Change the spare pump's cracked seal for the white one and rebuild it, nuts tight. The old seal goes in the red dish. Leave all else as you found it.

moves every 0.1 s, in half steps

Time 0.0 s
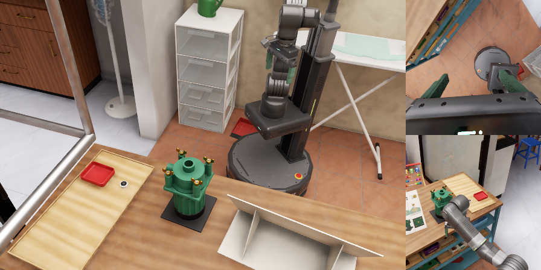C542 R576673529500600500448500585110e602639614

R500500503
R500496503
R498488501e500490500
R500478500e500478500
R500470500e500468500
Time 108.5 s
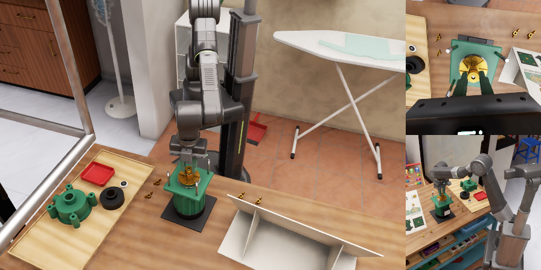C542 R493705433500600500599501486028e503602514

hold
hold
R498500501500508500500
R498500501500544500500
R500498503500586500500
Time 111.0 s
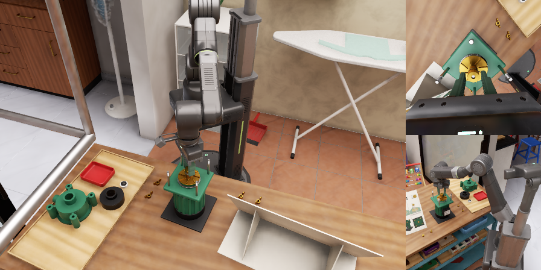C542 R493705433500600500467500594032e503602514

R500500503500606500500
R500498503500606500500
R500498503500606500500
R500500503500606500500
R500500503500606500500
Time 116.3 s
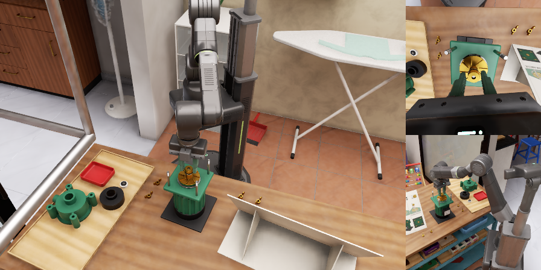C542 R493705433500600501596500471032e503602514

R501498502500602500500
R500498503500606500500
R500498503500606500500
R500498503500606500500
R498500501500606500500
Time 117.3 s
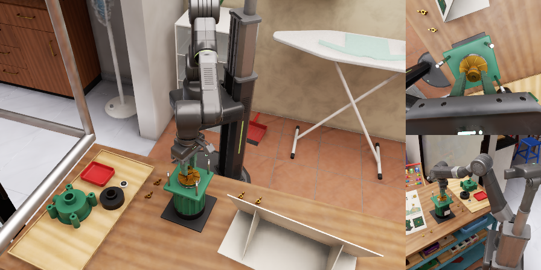C542 R493705433500600500431500427032e503602514

R498500501500606500500
R498498501500606500500
R500498503502606499500
R500498503502606499500
R500500503500606500500
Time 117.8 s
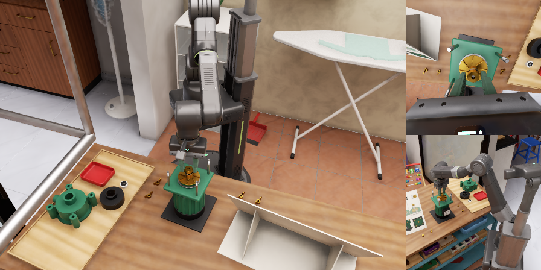C542 R493705433500600500402500521032e503602514

R500498503500606500500
R501498502500606500500
R500498500500606500500
R498500501500606500500
R500498503500606500500
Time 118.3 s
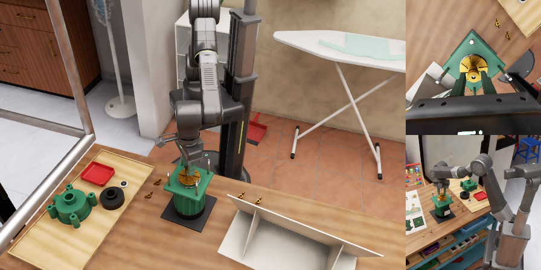C542 R493705433500600500467500594032e503602514

R500498503500606500500
R500498503500606500500
R498500501500606500500
R500500503500606500500
R500498503500606500500
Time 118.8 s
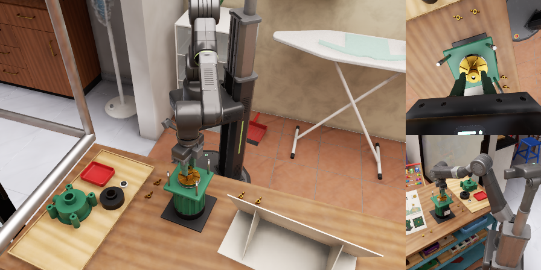C542 R493705433500600500563500577032e503602514

R500498503498598501500
R498498501498560501500
R501498502500520500500
hold
R500500503500500500468
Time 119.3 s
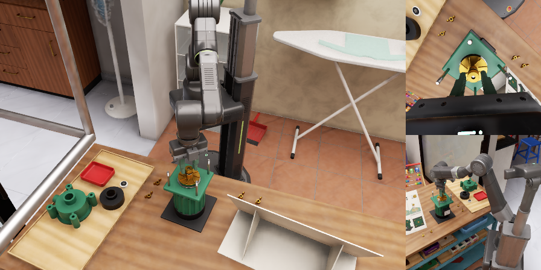C542 R493705433500600500592500539032e503602514

hold
hold
hold
hold
hold
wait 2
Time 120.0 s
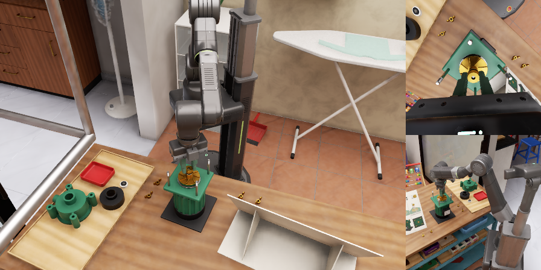C542 R493705433500600500592500540024e503602514

R500498500500454500500
R500498500500410500500
R500498500499396498500
R501498502499394498500
R501498502500394500500
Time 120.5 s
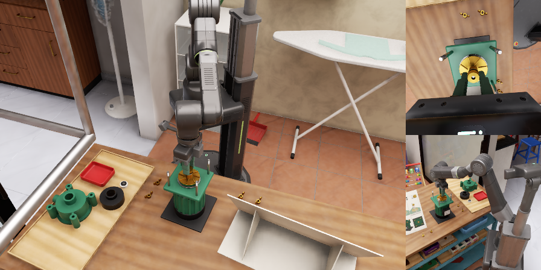C542 R493705433500600500531500595024e503602514

R501498502500396500500
R501498502499396498500
R501498502500394500500
R500498503500394500500
R500498503499396498500
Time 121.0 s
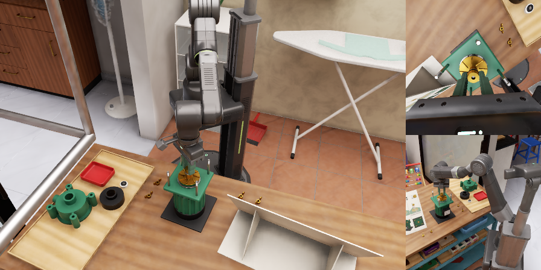C542 R493705433500600500436500577024e503602514

R500498503500396500500
R500498503500394500500
R501498504500394500500
R500498503500394500500
R500498503500394500500
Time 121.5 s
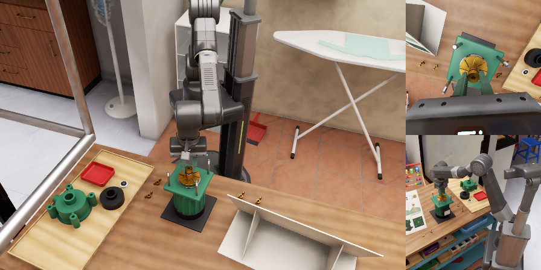C542 R493705433500600500401500485024e503602514

R500498503500396500500
R500498503500396500500
R500498503500402500500
R498494504500440500500
R500490503500480500500
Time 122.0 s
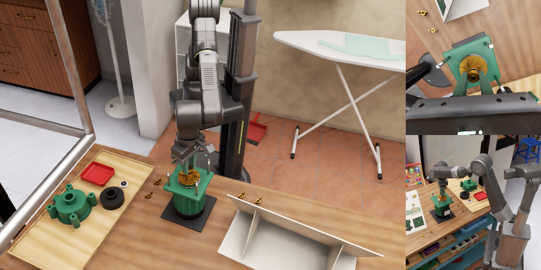C542 R493704433500600501439500421024e503602514

R500490503
hold
hold
hold
R500486503
R498470504499502498500
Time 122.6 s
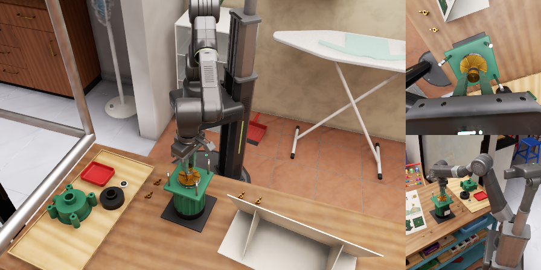C542 R493701433500600501439501421024e503602515

R492456516499516498500
R481452532500530500500
R470466550500536500500
R461486562500538500500
R463496561501538502500
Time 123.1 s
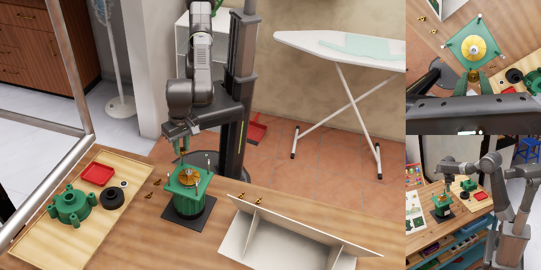C542 R485693445501600500418500442024e500595526

R469498551501536502500
R479498538500536500500
R486498525500534500500
R492498513500522500500
hold
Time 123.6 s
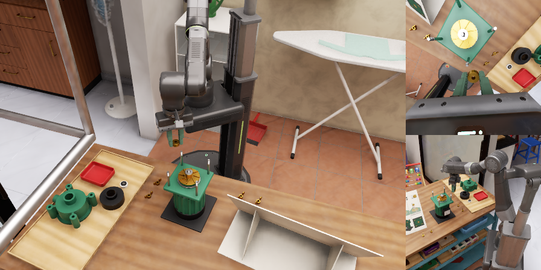C542 R481693452500600500406500467024e498592533

hold
hold
R490500520500510500500
R476502541500520500500
R463508561500522500500
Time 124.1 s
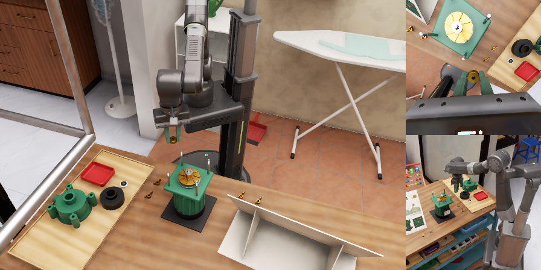C542 R478694458500600500403500476024e497591536

R457522573500522500500
R459544571500524500500
R463564561500524500500
R472580546501524502500
R480588533501524502500
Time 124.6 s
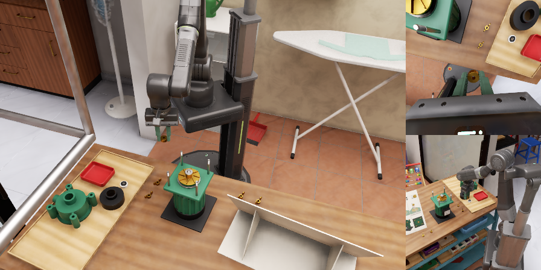C542 R468711474500600500400500499024e493590539

R490594520500522500500
R496598511500522500500
R496598505500524500500
R498596504500524500500
R500596503498524501500
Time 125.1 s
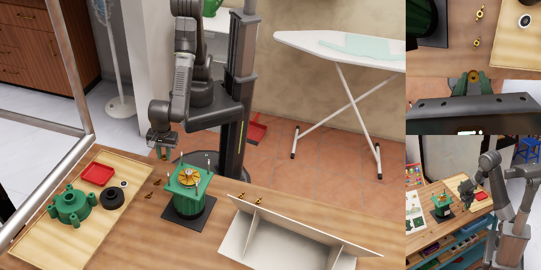C542 R467738476500600501402500521024e490599520

R500592503498524501500
R500574503497524500500
R501556502499522498500
R501538502500512500500
R498524501
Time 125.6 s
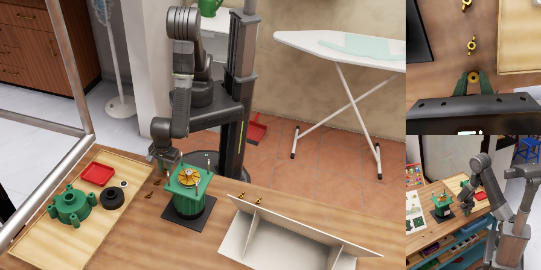C542 R467756476500600500407500538024e487611504

R500510503
hold
R501498502
hold
R501500502500500500520
hold
R498498501
hold
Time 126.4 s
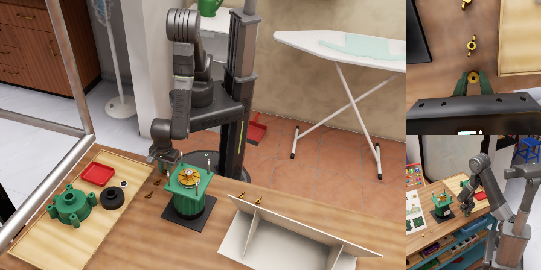C542 R467757476500600500407500538026e487612503

hold
hold
R501496502
R501486502
R500470503
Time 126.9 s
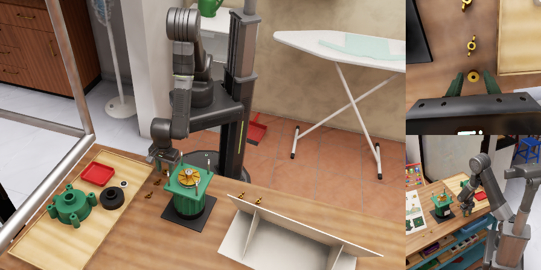C542 R467755476500600500407500538044e487611504

R500446503
R500422503
R501408502
R501402502
R501400502
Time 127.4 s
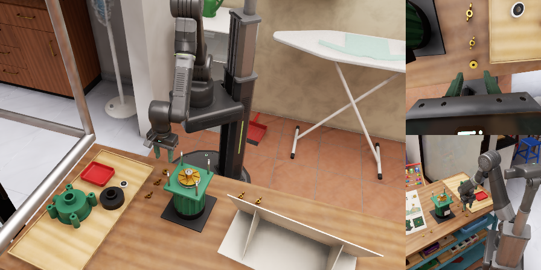C542 R467734476500600500407500538044e490598521

R502400499
R505402494
R509404486
R517408472
R525416461
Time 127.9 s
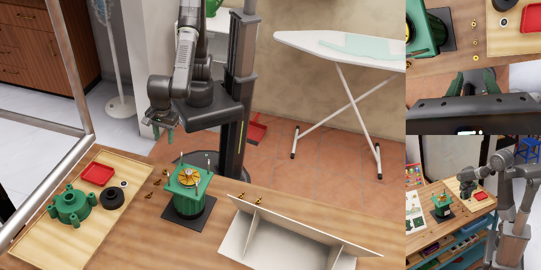C542 R469707472500600500407500538044e494590539

R536432445
R543450430
R547472422
R550488420
R550496417
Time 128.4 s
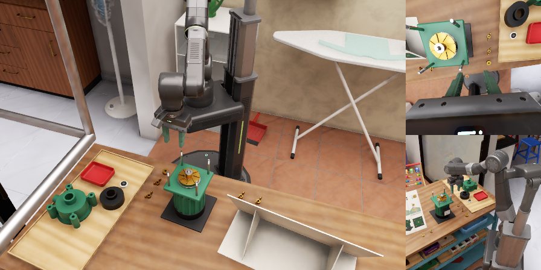C542 R481695452500600501407500538044e498592532

R550500417
R547510427
R539518438
R524524462
R509526486
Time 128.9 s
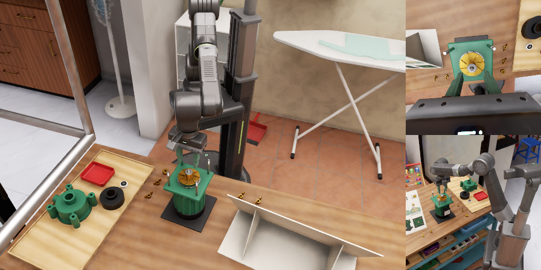C542 R492699434500600501407499538044e502601517

R502516499
hold
R500500503
hold
R498502501
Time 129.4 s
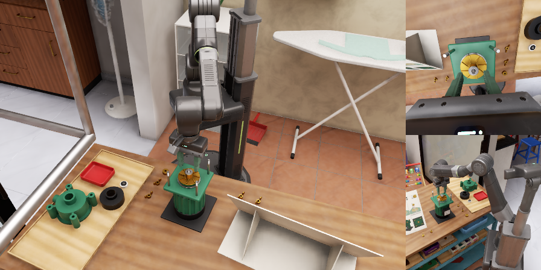C542 R493701433500600500407500538044e503601516

R498514501
R500524503
R500526503
R500522503
hold
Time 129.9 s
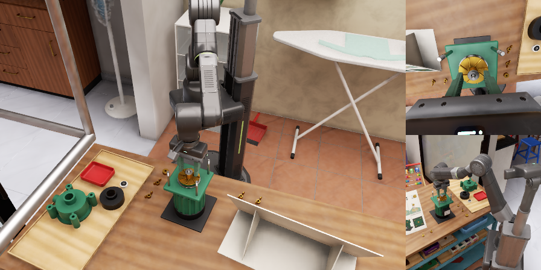C542 R493707433500600500407500538044e503603513

hold
R500498503500500500460
R500500503500500500460
R500500500500500500460
hold
R500498503500500500475
